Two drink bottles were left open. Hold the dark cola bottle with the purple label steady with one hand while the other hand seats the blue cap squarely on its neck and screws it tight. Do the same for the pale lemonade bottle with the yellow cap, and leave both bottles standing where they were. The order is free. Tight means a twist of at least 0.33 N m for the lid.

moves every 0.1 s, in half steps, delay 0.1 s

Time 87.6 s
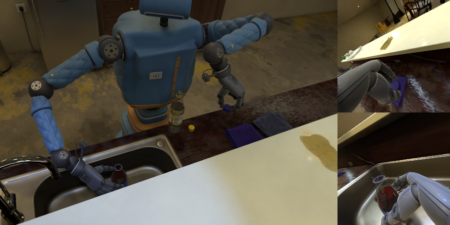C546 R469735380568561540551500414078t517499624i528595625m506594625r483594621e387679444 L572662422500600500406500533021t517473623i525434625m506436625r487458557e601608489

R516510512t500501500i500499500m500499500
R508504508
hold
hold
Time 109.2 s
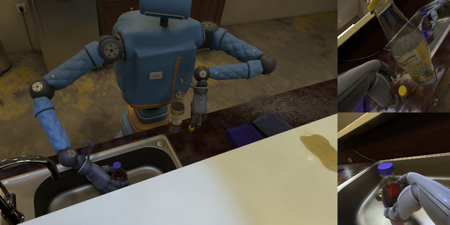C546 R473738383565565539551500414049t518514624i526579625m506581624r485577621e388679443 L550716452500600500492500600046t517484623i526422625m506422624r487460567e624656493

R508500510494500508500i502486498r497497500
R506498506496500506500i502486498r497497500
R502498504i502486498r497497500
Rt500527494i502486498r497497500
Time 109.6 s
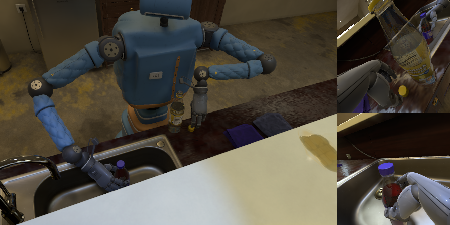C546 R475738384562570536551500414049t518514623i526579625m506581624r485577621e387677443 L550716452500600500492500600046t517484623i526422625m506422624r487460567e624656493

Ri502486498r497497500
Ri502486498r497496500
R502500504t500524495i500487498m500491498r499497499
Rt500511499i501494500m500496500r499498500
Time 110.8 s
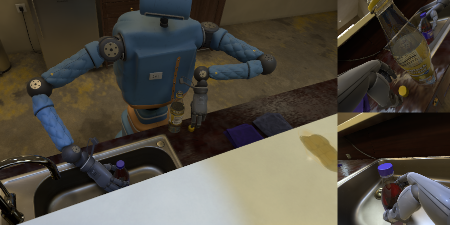C546 R474738384561570536551500414062t517508624i527586625m506588625r484584621e387676442 L550716452500600500492500600046t517484623i526422625m506422624r487460567e624656493

R484468492t500489500i501508500m500510500r499511500
R478452489i500504500m500502500r499507500
R476436487t500499500
R474422487m500498500r500501500
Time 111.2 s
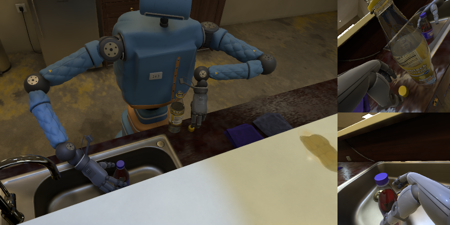C546 R470729381562570536551500414093t517492623i529601624m506603624r483601621e385672443 L550716452500600500492500600046t517484623i526422625m506422624r487460567e624656493

R476416489
R500430502500494498500i500499500
R530452519500488494500
R557458533500482492500 L502498502
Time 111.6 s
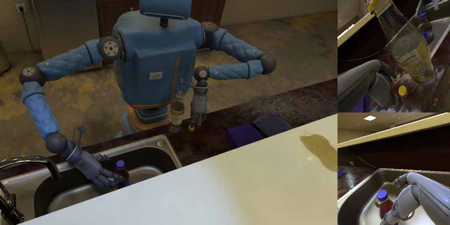C546 R468714380561569538553499415092t517492623i529601624m506601624r483601621e382665444 L550716452500600500492500600046t517484623i526422625m506422624r487460567e624656493

R571454542500478490500
R577450546500478488500
R577450548500476490500
R575452550502476490500e529518471
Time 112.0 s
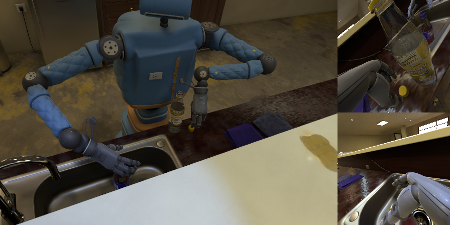C546 R483704389559565548566494425092t517492623i528600624m506601624r483601621e385668441 L550716452500600500492500600046t517484623i526422625m506422624r487460567e625656493

R573454554502480492500
R568460564502482496500
R562468577504484500500
R558472581504488502500
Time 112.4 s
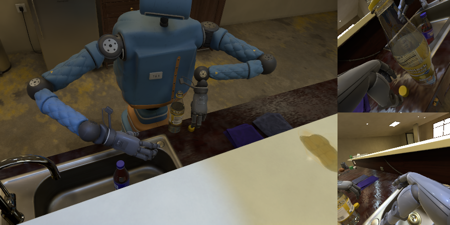C546 R498695402554562558577493436092t517492623i528600624m506601624r483601621e391671435 L550716452500600500492500600046t517484623i526422625m506422624r487460567e625656493

R556474585504488502500
R554474585504488502500
R554476585504488502500
R554476583504488502500
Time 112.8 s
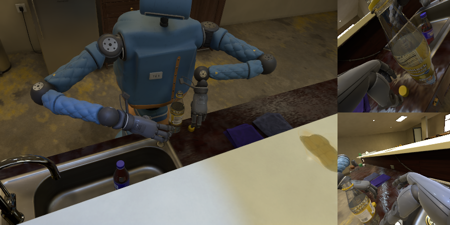C546 R511690421547560564583496444092t517492623i528600624m506601624r483601621e395672432 L550716452500600500492500600046t517484623i526422625m506422624r487460567e625656493

R552478579504490504500
R540482563504492504500e537502473
R527486543502494502500
R515490524
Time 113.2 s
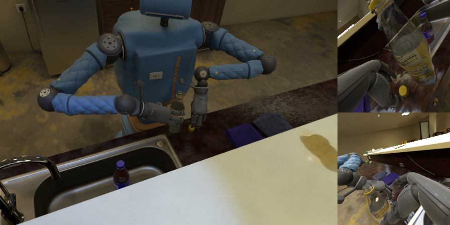C546 R520686436540560569587500450092t517492623i528600624m506601624r483601621e403674426 L550716452499600500492500600046t517484623i526422625m506422624r487460567e625656493

hold
hold
hold
R500498502
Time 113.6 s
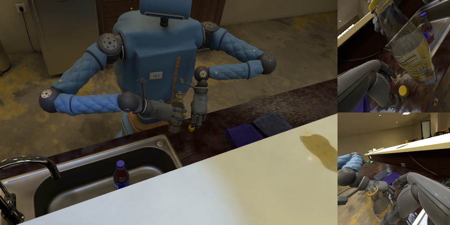C546 R521685438540560570587500450092t517492623i528600624m506601624r483601621e405674424 L550716452499600500492500600046t517484623i526422625m506422624r487460567e625656493

R502502506t500504500i500495500m500496500r500497500 L500504502
R508514520t500505500i499494500m500495500r500496500 L500518502e498506498
R515524532t500505500i499494500m500495500r500496500 L498532500
R521532542t500504500m500495500r500496500 L498540498
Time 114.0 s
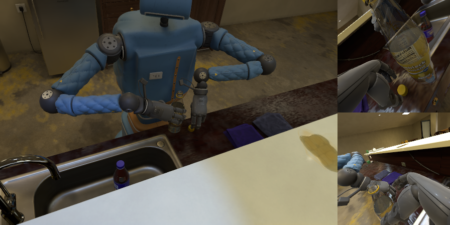C546 R522687439540560570587500450085t517496624i528596625m506598624r483599621e406675424 L550718452500600500492500600046t517484623i526422625m506422624r487460567e624657493

R523536543t500504500i500497500m500498500r500496500 L498540500
R521530540t499500500i500499500r500500499 L498532502
R517522532t500501500m500499500r500498500 L500520502
R511514522 L500512502
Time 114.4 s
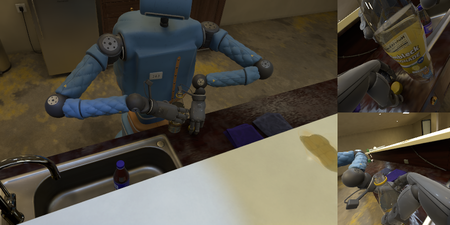C546 R527695448540560570587500450077t517500624i528592624m506594624r483595621e410679424 L549727451500600500492500600046t517484623i526422625m506422624r487460567e623663493

R504508512 L500506502
Lt499500500
R500498502
hold
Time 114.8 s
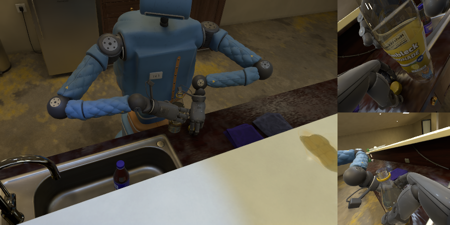C546 R528697451540559570587500450076t517500624i528592625m506593624r483593621e411682424 L549728451499600499492500600046t517485623i526422625m506422624r487460567e623664493

Li500500499
R500498502
hold
Lt499499500
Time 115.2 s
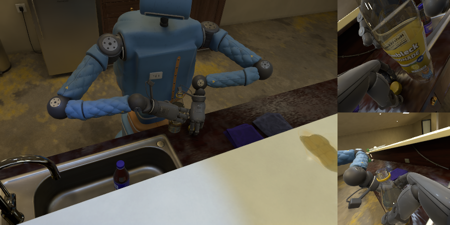C546 R528697451540560570587500450076t517501624i528592625m506593624r483593621e411681424 L549728451499600500492500600046t517485623i526422624m506422624r487460567e623664493

Li500500501
L500502504
L500498504t499499501m500499501
hold
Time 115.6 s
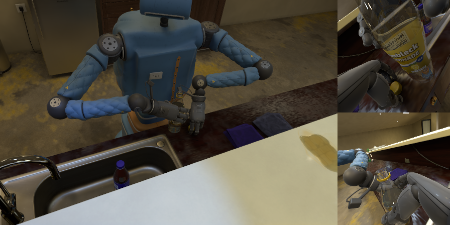C546 R528697451540560570587500450076t517501624i528592625m506593624r483593621e411682424 L549728451499600500492500600046t517485623i526422625m506422624r487460567e623664493

hold
hold
hold
Rt500503500i500495500m500496500r500497500 Lt500495500i500505500m500505500
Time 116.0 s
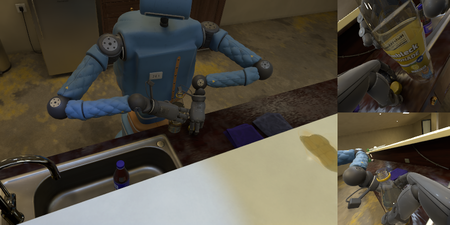C546 R528697451540560570587500450076t517501624i528592625m506593624r483593621e411682424 L549728451499600500492500600045t516484624i526422625m506422625r487460567e623664493

Rt500509500i499490500m500490500r501491500 Lt500489500i499510500m500510500
Rt500511500i499487500m500488500r501489500 Lt501487499i499513499m500513499
Rt500511500i499487500m500488500r501488500 Lt501486499i499513499m500513499
Rt500499500i499493500m500495500 Lt501491498i500504499m500503499r500500499
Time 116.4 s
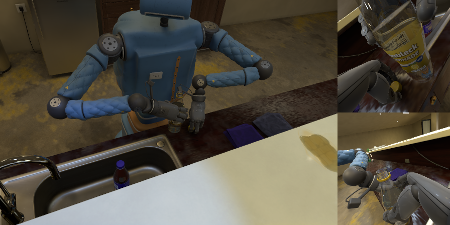C546 R528697451540560570587500450059t517507624i527582625m506584625r484584621e411681424 L549728451499600500492500600027t516476624i525433625m506433625r487460567e623664493

Rt501511500m500498500 Lt502481495i499507498m500505498r500500497
Rt501524498i499491499m500496499r500499500 Lt503471490i499511496m500509495
Rt502532495i499487498m500494498 Lt503472490i499514496m500511495r500500497
Rt502529495r500495499 L502494500t503472490i499516495m500513495r500500497
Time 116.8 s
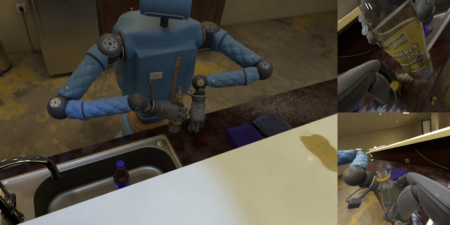C546 R528697451540560570587500450055t517510624i527580625m506583625r485579621e411682424 L549728451499600500492500600023t516473623i525433625m506434624r487460564e623664493

Rt502529494i499482497m500489498 L504480498500498500500i499517495r500500497
Rt502527495i499481497m500488498 L508462490r500500497e504468500
Rr500495499 L515442476500496500500r500500497
Rr500495499 L525432461500494500500
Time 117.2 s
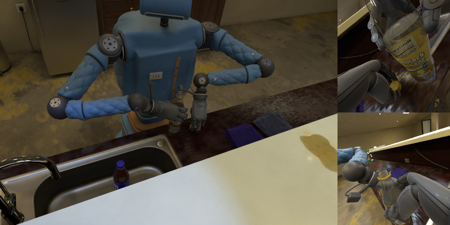C546 R528697451540559570587500450051t517513623i526579625m506581624r485577621e411682424 L551722449499600500491500600022t516473623i525433625m506434624r487460561e624660493

L533426449500492500500r500499498
L537424443500490500500
L539422441500490500500e502450508
L539424441500492500500r500499499e498450506
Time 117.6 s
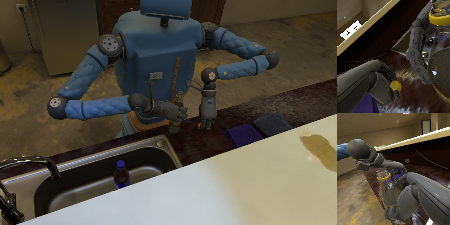C546 R528697451540560570587500450050t517513623i526578625m506581624r485576621e411682424 L558706438499600501484499599022t516473623i525433625m506434624r487459558e626650495

L537424443498492498500
L531426451498488498500
L511430470498484500500r500499499
L488438492500480500500
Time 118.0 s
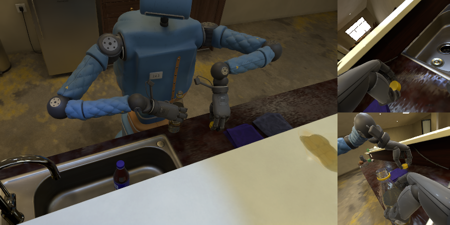C546 R528697451540560570587500450050t517513623i526578625m506581624r485576620e411681424 L565692426500600500477500597022t516473623i525434625m506434624r487458557e625640496

L458446521500472500500
L439452543500466500500e449452461
Re502500498 L429454554500464498500e439448459
L427456556500464498500e431442462
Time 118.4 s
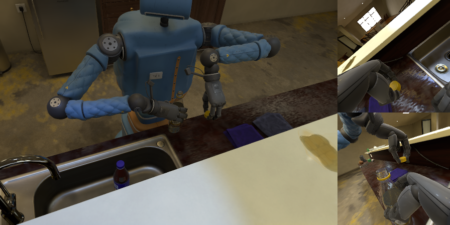C546 R528697451540560570587500450050t517513623i526578625m506581624r485576620e411681424 L556679431499600500455500589022t516473623i525434625m506434624r486457557e617631489

L425456556500466500500e421420476
Rt501527495i499484497r500496500 L425456556500466500500e410398494
L427456556500464500500e400392510
L435462552500466500500e404410518
